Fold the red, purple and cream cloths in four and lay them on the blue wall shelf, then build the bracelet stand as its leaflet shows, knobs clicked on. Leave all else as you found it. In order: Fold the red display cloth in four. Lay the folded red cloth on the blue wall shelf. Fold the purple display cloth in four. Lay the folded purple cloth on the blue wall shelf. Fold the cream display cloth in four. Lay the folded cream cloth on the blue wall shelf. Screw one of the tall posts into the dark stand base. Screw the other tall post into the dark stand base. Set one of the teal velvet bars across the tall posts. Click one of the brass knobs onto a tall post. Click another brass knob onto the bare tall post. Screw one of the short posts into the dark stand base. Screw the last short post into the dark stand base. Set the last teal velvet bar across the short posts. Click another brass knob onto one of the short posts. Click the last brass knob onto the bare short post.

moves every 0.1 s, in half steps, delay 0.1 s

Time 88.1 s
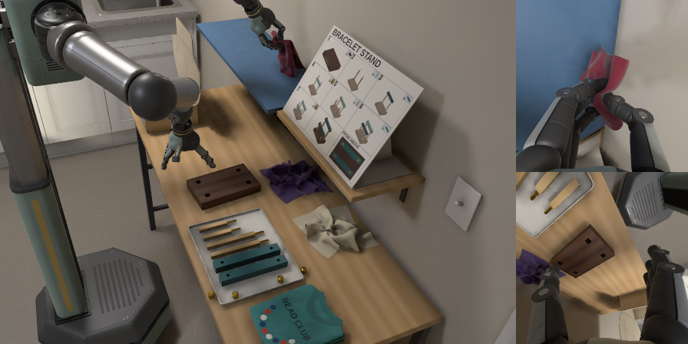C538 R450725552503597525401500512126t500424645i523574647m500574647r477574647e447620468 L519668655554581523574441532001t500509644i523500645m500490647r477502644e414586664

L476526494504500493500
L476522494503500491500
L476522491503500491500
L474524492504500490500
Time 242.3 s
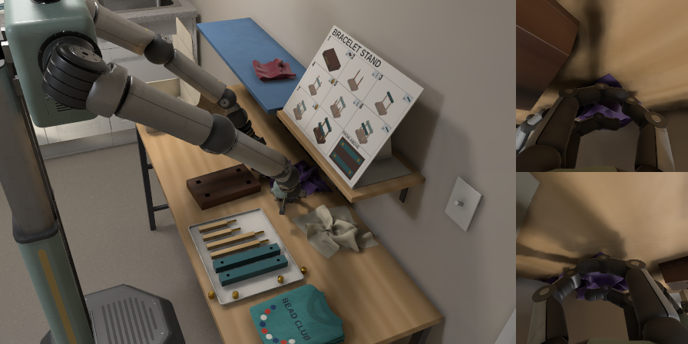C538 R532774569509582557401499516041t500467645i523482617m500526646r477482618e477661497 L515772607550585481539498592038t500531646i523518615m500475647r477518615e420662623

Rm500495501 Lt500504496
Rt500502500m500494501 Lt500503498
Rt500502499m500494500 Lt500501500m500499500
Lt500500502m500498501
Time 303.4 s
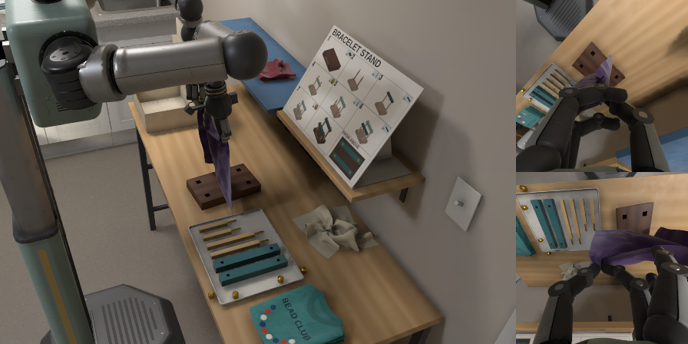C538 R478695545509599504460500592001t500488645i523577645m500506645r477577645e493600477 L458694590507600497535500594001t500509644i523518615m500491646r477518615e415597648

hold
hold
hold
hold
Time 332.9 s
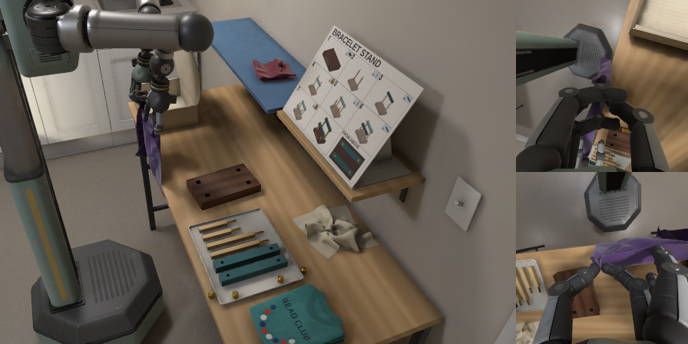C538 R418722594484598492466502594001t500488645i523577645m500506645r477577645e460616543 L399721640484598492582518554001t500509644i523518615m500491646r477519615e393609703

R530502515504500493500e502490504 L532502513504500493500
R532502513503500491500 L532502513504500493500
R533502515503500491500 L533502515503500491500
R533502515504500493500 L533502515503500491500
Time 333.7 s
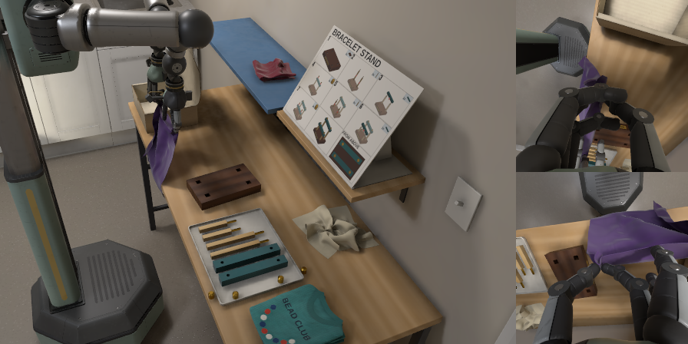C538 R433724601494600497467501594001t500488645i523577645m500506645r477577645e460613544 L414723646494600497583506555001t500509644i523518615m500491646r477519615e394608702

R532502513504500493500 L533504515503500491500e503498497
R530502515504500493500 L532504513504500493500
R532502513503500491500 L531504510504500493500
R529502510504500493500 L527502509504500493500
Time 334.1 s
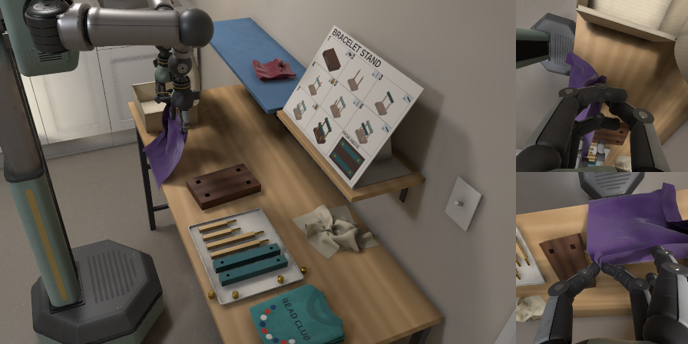C538 R441725604500600500467500594001t500488645i523577645m500506645r477577645e460613545 L421724649500600500583500555001t500509645i523518615m500491646r477519615e394608702

R520502508503500494500 L520502508503500494500
R513500504 L514500505
R506500503 L507498504500500497500
R501500501501500499500 L501498501
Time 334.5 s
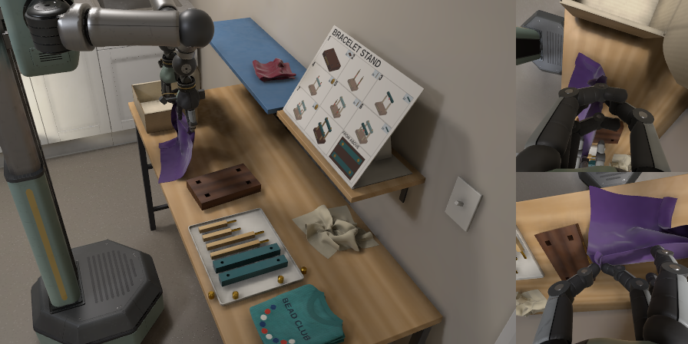C538 R446726606503600501467500594001t500488645i523577645m500506645r477577645e460613545 L426725651503600501583497555001t500509645i523518615m500491646r477519615e395608701

hold
hold
hold
hold
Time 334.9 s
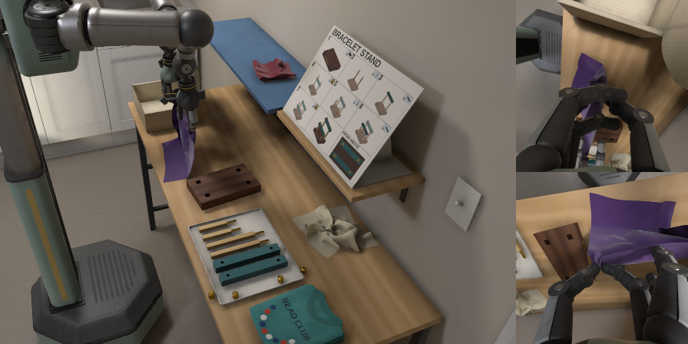C538 R446726606503600501467500594001t500488645i523577645m500506645r477577645e460614545 L426725651504600501583496555001t500509645i523518615m500491646r477519615e395608701

hold
hold
R499498501
R503498503500498500500
R509498508 L497500500500498500500
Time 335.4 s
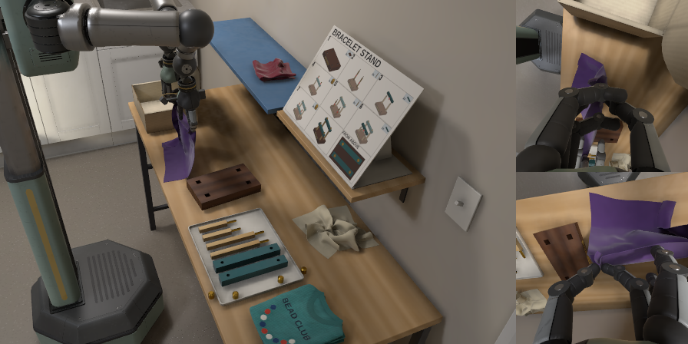C538 R446726606503600501467500594001t500488645i523577645m500506645r477577645e460614545 L426725651504600501583496555001t500509645i523518615m500491646r477518615e395608701

R514498511
R520498514 L500500500500498500500
R523500516500498497500 L500502500
R525502518500496497500 L500504500500498500500
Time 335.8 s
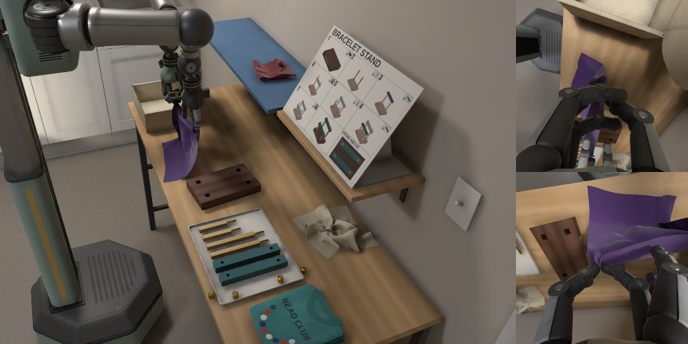C538 R450726609503600501466500594001t500488645i523577645m500506645r477577645e460614547 L427725651503600501583497556001t500509645i523518615m500491646r477519615e395608701

R523502516e499494518 L501506501
R522502512501498499500e498498514 L501506501500498500500
R520502511 L501506501500496500500
R519504509501498499500 L503508500
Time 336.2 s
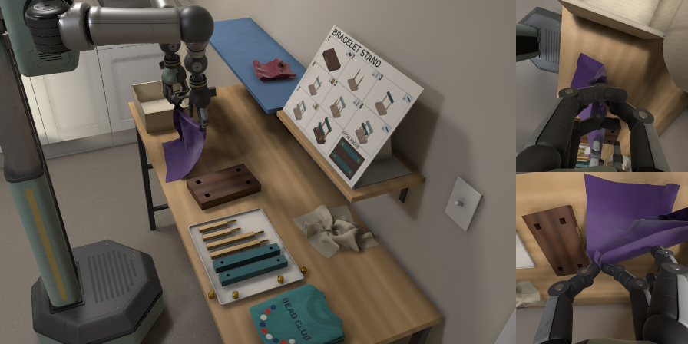C538 R455727612505600502464500593001t500488645i523577645m500506645r477577645e460613550 L427727652503600501582497557001t500509645i523518615m500491646r477519615e395609701

R517506508 L504510498
R516512507500498497500 L504516501501498499500
R514516505 L510518504
R511520505501498499500 L513522504500498497500
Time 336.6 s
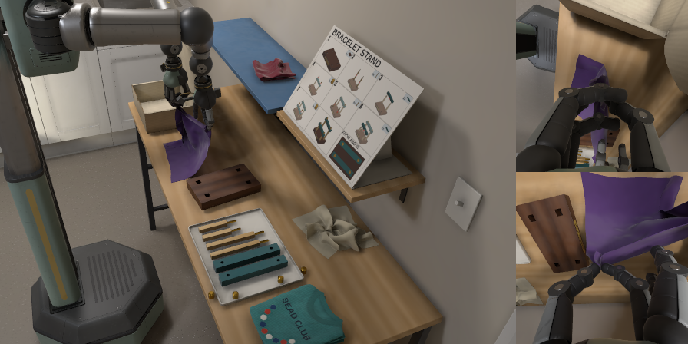C538 R460729614506600502462500593001t500488645i523577645m500506645r477577645e459615551 L429730652504600502581496559001t500509645i523518615m500491646r477518615e396612700

R513526504501498499500 L513524504
R511530502501498496500 L513528504e500540497
R510530501501498496500 L517528505501498499500e500544497
R507526501501498499500 L514526505e503530494
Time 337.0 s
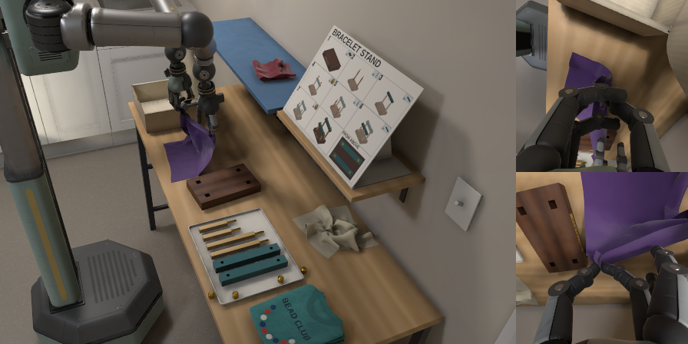C538 R463735615508600503461501592001t500488645i523577645m500506645r477577645e459618553 L432736653504600502580496560001t500509645i523518615m500491646r477519615e396617700

R503522500 L511520502e504520493
R503512500 L507512501499498499500e504510493
R500508497 L503508500
R499502499501498499500
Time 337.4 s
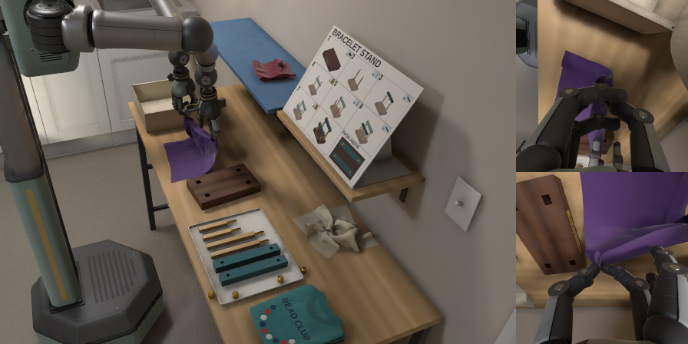C538 R464740615507600503461500592001t500488645i523577645m500506645r477577645e459621554 L435740654505600501579495561001t500509645i523518615m500491646r477519615e397621699

hold
hold
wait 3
R499500499 L500500497503500500500
R500502500503500500500 L503502494506500500500
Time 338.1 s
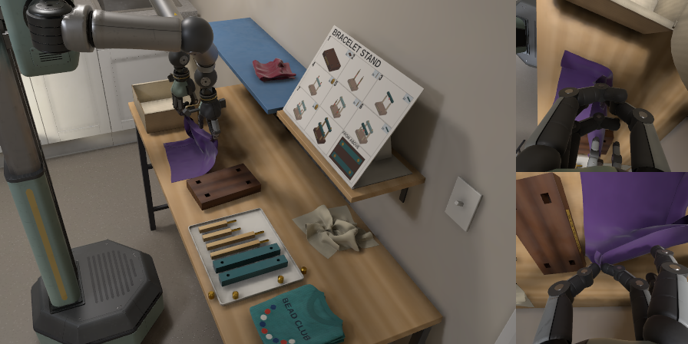C538 R464740615508600504460500592001t500488645i523577645m500506645r477577645e459622554 L435740654505600502579495561001t500509645i523518615m500491646r477519615e397622699

R501504499506500503500 L508504488511500500500
R504504498510500504500 L515506481516500501500
R507508498513500504500 L520510475521502501500
R506512497516500504500 L525512474524502501500
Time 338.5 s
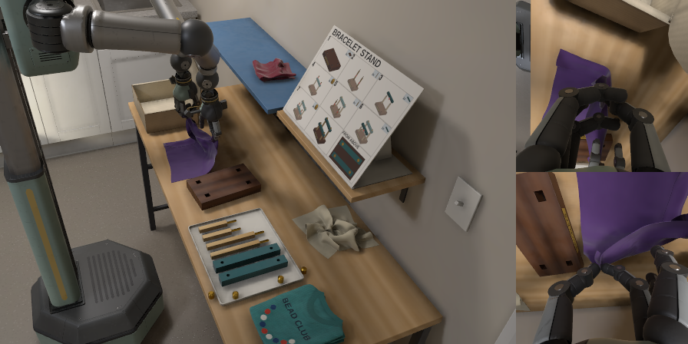C538 R465741616506599509460494591001t500488645i523577645m500506645r477577645e459623551 L438742652505599511579490560001t500509645i523518615m500491646r477519615e401623692

R507510498514500505500 L522514482523500499500
R507508501513500504500 L520514494520500499500
R504506504509500503500 L519514504513502498500
R504506504506500500500 L519514509e502524483
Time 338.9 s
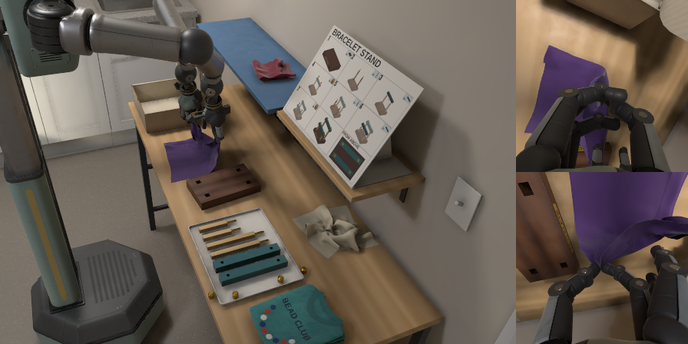C538 R467744615503598519460484590001t500488645i523577645m500507646r477577645e459625544 L443745649504596526580481557001t500509645i523518615m500491646r477519615e408626676

R506506505 L519516512503500497500e496530496
R504506504503502500500 L519516512503500497500e497528492
R504506504 L520516511503502497500
R506506503503500500500 L522518509503502497500
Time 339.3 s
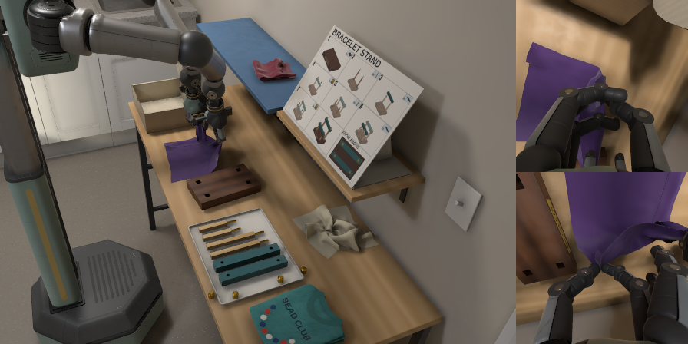C538 R469746616503598521461482590001t500488645i523577645m500507646r477577645e459627543 L448749652506596528580478556001t500509645i523518615m500491646r477519615e408632674

R504506504503500500500 L522518509503500497500
R504506501503500500500 L524518509504500496500
R503504503503500500500 L524518512
R504504504503500500500 L526518513503502497500e494532486
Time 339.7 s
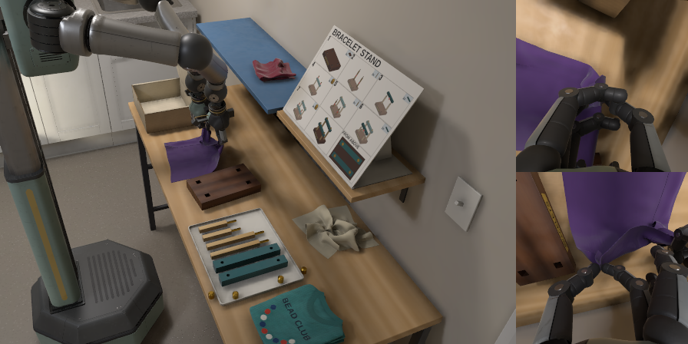C538 R470747617503597523461480590001t500488645i523577645m500507646r477577645e459628543 L454753654508595531580475555001t500509645i523518615m500491646r477519615e408635670

R504504504503500500500 L527518515501502496500e494536489
R504504504503500500500e500502506 L527520515503500497500e492534479
R504502504504500498500 L529520513503500497500e495534470
R504500504504500498500 L529520513503502497500e495532468
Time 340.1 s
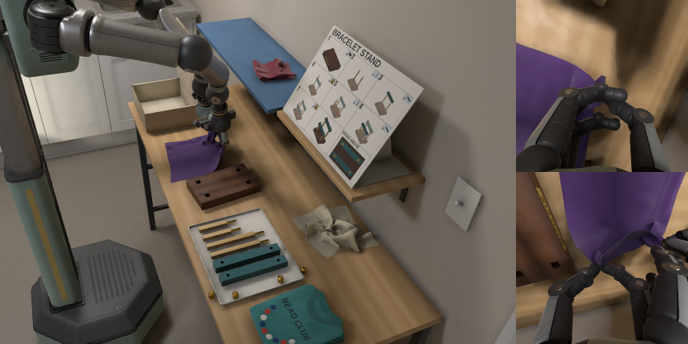C538 R472749618503597525461478589001t500488645i523577645m500507646r477577645e459629543 L461758657510594532580473554001t500509645i523518615m500491646r477519615e407642666

R503502500 L526516511503502497500e495530468
R501500501503500500500 L520512508503500497500
L511508505
R499498501 L506504505
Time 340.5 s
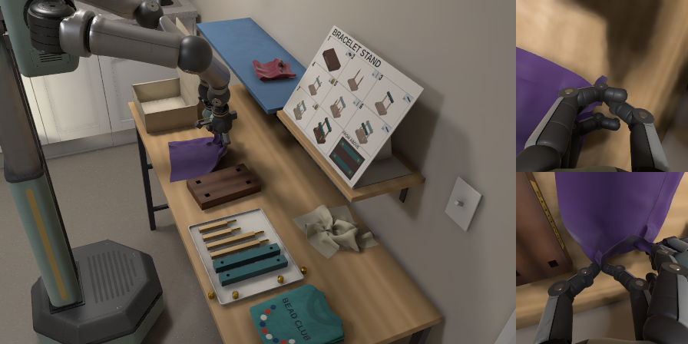C538 R473749618503596527461476589001t500488645i523577645m500507646r477577645e459630542 L466762659511593534580471553001t500509645i523518615m500491646r477519615e406647660

hold
hold
hold
hold
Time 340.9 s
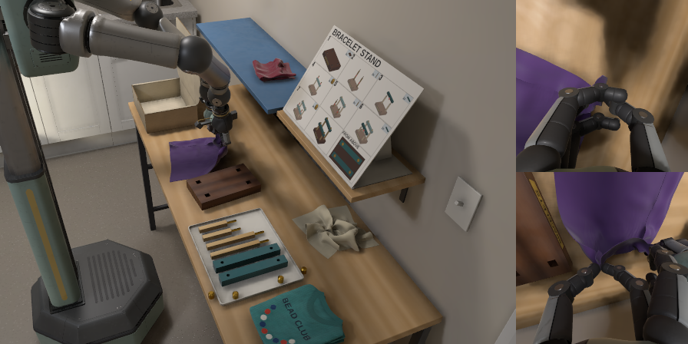C538 R473749618503596527461476589001t500488645i523577645m500507646r477577645e459630542 L467762659511593534580471553001t500509645i523518615m500491646r477519615e406648659

L496498502
L494498503
hold
hold
hold
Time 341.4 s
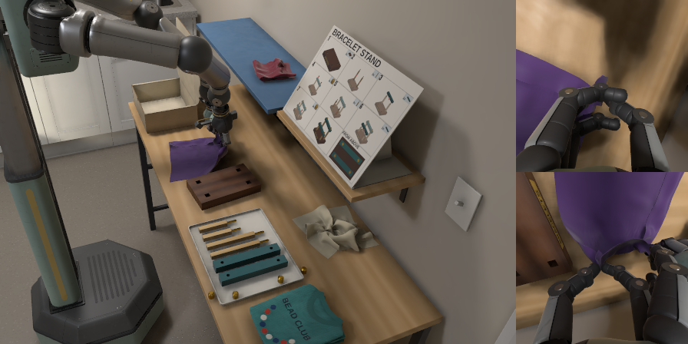C538 R473749618503596527461476589001t500488645i523577645m500507646r477577645e459630542 L467762660512593534580471553001t500509645i523518615m500491646r477519615e406648659

hold
hold
Lt500513500m500488501
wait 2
Lt500507501
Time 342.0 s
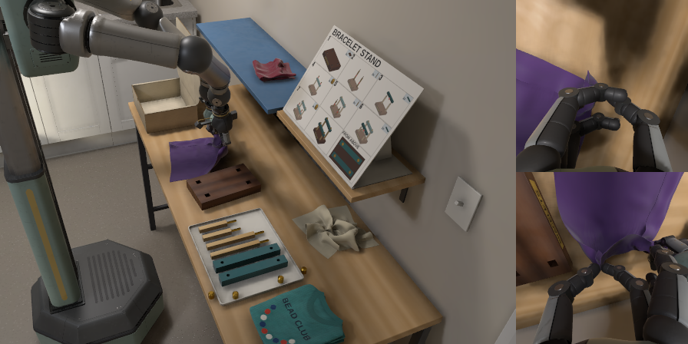C538 R473749618503596527461476589001t500488645i523577645m500507646r477577645e459630542 L467762660512593534580471553018t500518644i523518615m500482647r477519615e406648659

hold
hold
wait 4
L496492502
L496484502
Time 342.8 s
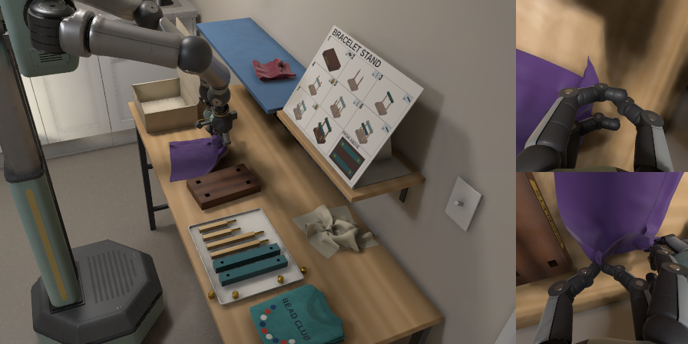C538 R473749618503596527461476589001t500488645i523577645m500507646r477577645e459630542 L467762660512593534580471553026t500523645i523518615m500479647r477519615e406648659

L496474499
L496464496499500501500
L491458497
L487456496499498501500e504480523
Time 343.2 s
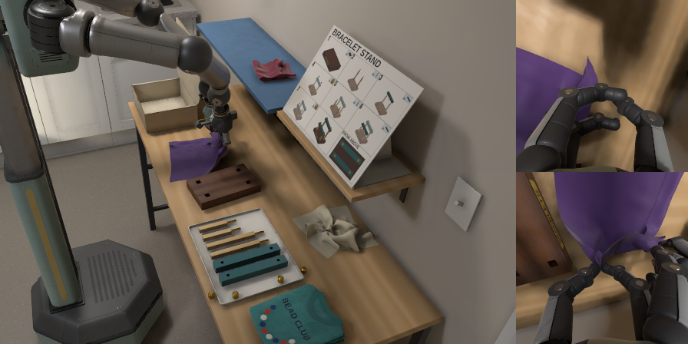C538 R473749618503596527461476589001t500488645i523577645m500507646r477577645e459630542 L467757659511593534580471553026t500523645i523518615m500479647r477519615e407645662

L480464492497492500500
L473474491496488499500
R497498500 L461482486496484499500
L451484482496482496500
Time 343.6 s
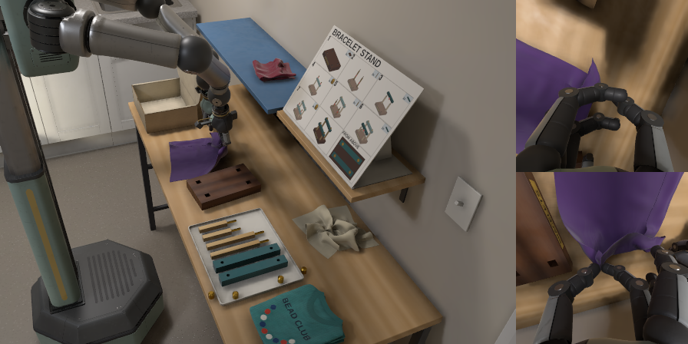C538 R473749618503596527461476589001t500488645i523577645m500507646r477577645e459630542 L463750657510594532577472558026t500523645i523518615m500479647r477519615e407640669

L444486478496482496500
L441488478494484497500
L443490476494484497500e495496520
L446492479496482496500e499488513
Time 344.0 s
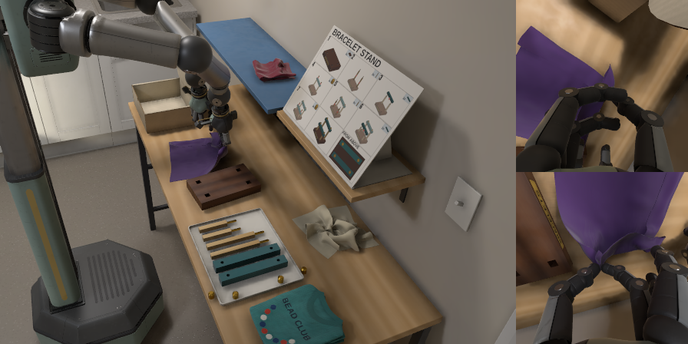C538 R473749618503596527461476589001t500488645i523577645m500507646r477577645e459630542 L452747653508595530568473568026t500523645i523518615m500479647r477519615e405640676

L453496483494480497500e499492510
L460498487494476497500e497496509
L463500490493474496500e498494511
L466500493491472495500e495498514
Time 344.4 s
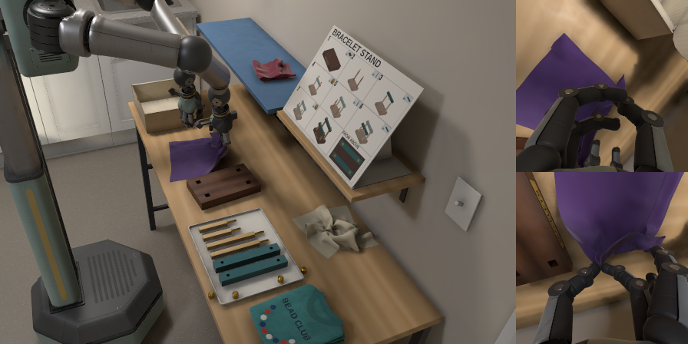C538 R473749618503596527461476589001t500488645i523577645m500507646r477577645e459630542 L442747649506596528556474579026t500523645i523518615m500479647r477519615e404638679

L467502497491470495500
L469502498491470495500
L469502498491470495500
L470502499491472495500
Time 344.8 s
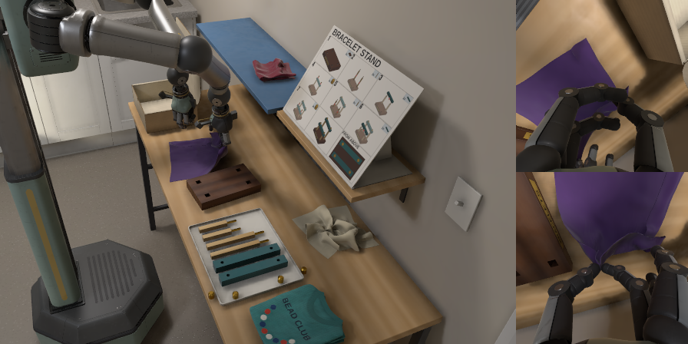C538 R473749618503596527461476589001t500488645i523577645m500507646r477577645e459630542 L435747647505597523536477590026t500523645i523518615m500479647r477519615e402639684

L470502502491472495500
L472502501491470495500
L470504499491470495500
L470504499493472493500
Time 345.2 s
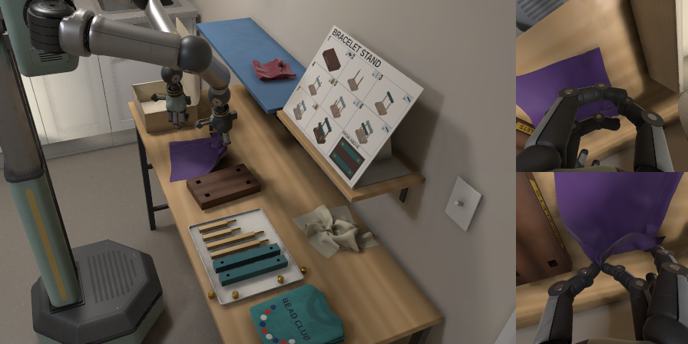C538 R473749618503596527461476589001t500488645i523577645m500507646r477577645e459630542 L429748647504598518514481597026t500523645i523518615m500479647r477519615e397641690

L472504498490470493500
L472506495490470493500
L473508497491472495500
L473510494490472496500
